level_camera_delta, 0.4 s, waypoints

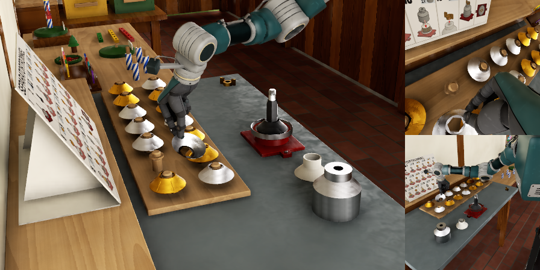R -77 507 1117, 14 97 -21, -63 25 73, 0, tips 15 39 124, 17 52 126, 6 45 67, -10 41 59, -21 40 54. Base. Camera 615, -2 42 91, 100 4 0

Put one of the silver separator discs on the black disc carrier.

R522468519513457522500t501506498i501494498m500500500r500500500l500500500 B500500500
